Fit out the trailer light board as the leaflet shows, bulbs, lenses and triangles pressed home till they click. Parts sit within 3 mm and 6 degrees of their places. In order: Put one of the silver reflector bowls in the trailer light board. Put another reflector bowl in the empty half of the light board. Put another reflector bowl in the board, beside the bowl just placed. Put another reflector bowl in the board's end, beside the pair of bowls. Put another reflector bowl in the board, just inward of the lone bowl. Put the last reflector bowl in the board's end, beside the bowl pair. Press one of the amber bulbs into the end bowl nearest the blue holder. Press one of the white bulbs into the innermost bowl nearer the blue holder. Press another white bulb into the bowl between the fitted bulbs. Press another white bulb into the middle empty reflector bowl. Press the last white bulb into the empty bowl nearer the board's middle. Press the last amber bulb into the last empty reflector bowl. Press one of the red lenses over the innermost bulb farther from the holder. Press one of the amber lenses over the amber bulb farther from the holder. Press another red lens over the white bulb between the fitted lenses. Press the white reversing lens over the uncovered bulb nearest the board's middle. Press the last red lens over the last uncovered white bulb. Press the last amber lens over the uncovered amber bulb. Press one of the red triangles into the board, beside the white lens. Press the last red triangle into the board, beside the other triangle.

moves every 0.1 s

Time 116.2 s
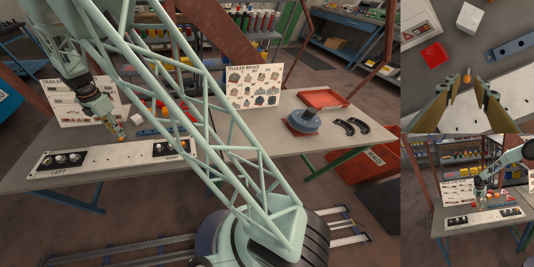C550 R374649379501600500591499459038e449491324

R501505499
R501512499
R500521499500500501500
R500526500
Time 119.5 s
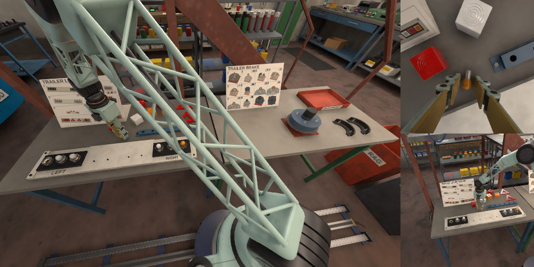C550 R374662383500600500591500459038e445499330

R500496499
R500490498502500499500
R499481495507500497500
R496474490513499494500
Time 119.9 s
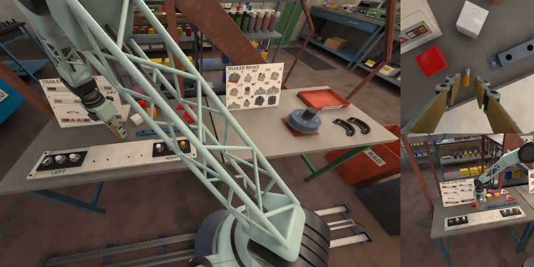C550 R374658382502600504591500459038e445496326

R494473488516499493500
R495480490515500493500
R497490495510500495500
R498496497
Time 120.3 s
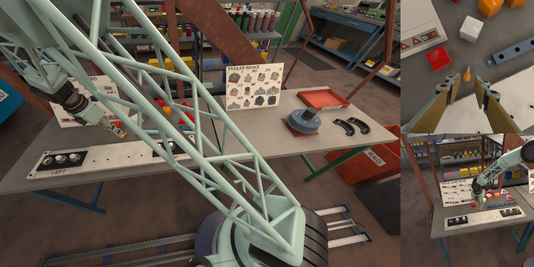C550 R372649378509597522592501460038e442491314

hold
hold
R500505501501500499500
R500512501
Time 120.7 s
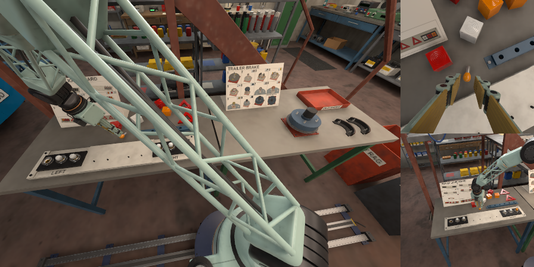C550 R372651378510597524592500460038e441491314

R500521500
R500526500
R500522500
R500516500
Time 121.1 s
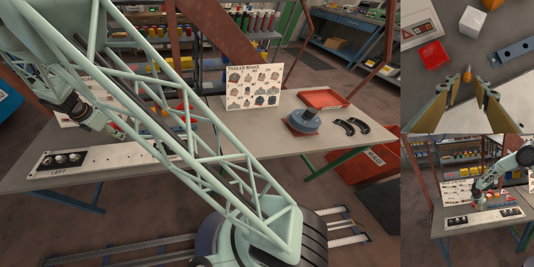C550 R372660378511596524592499460038e438497315

R500507499500499500500
R500505500500499500477
R500503500500500500500
hold
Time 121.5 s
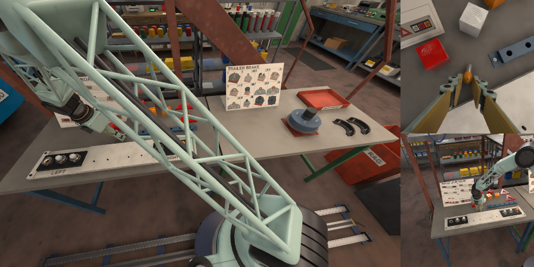C550 R372662378511596524592499460024e436498316

hold
hold
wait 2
R500493500
R500482500
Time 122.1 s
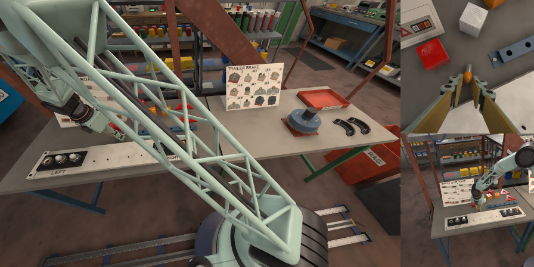C550 R372661378511596524592499460023e437498316

R500465500
R498453499499501500500
R490451493494503503500
R478458488488505507500
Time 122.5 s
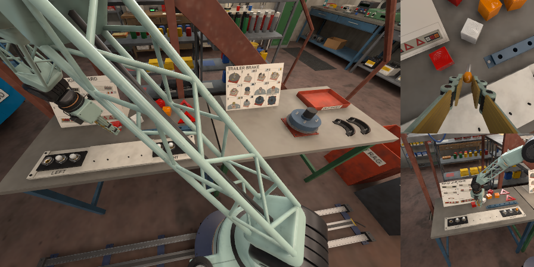C550 R371646378510597523591501460023e444489312

R467475482482508511500
R459491478478510515500
R456501477476509518500
R456500477476509520500
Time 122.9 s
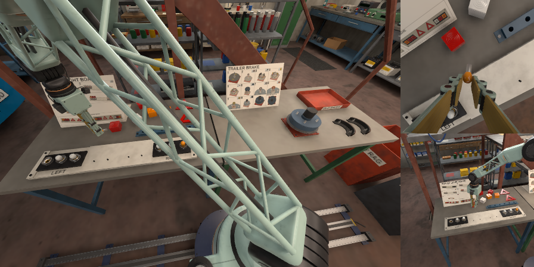C550 R355637368493600495585503447023e445490318

R456498478476510521500
R456499477477510521500
R456499478478510522500
R456499478479511521500
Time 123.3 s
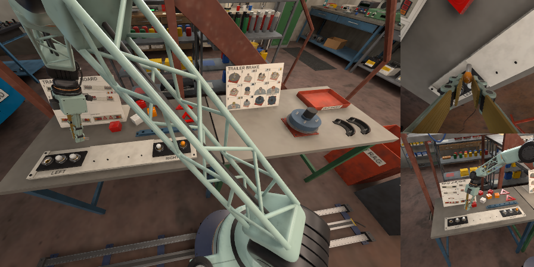C550 R336636358466589469575506434023e445496326

R457499478480512521500
R457498478481512520500
R457498478483513519500
R458499478484513518500
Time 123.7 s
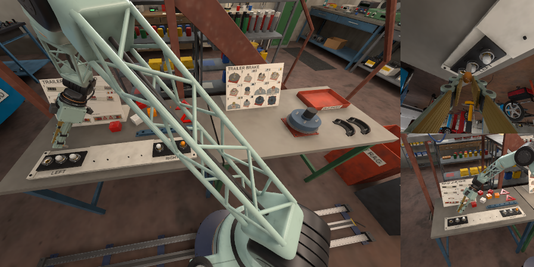C550 R318635348440567457561504421023e442503330

R458499478486514517500
R460504480488514516500
R466518483491512513500
R475530488494510510500
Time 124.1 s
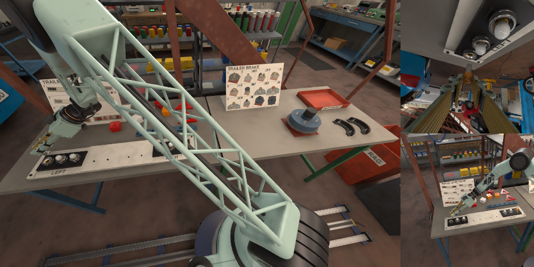C550 R301638339421546460545501411023e433511329

R487529494497506506500
R496520498499503503500
R500511499
hold
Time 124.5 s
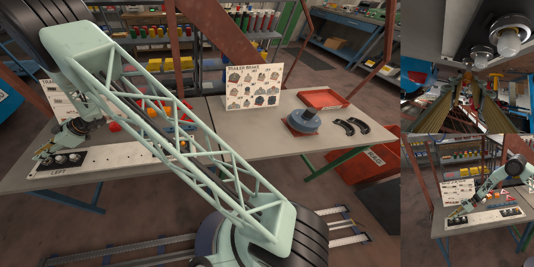C550 R297647337416540463540500408023e429518329

hold
hold
hold
R499501500500501500500
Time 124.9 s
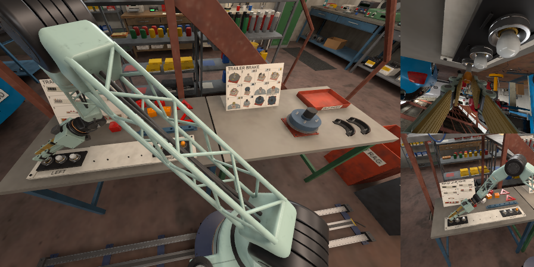C550 R297647337416541464540500408023e428518329

R499502500
R499504499
R500505500
R500506500
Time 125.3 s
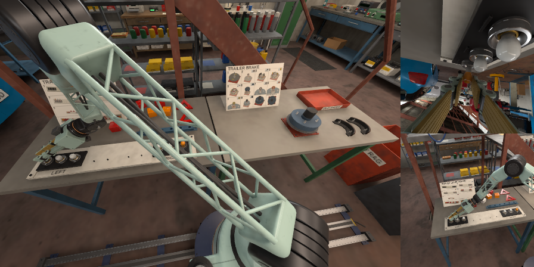C550 R297648337416541464539500408023e428519329

R500506500
R500506500
R500506500
R500506500
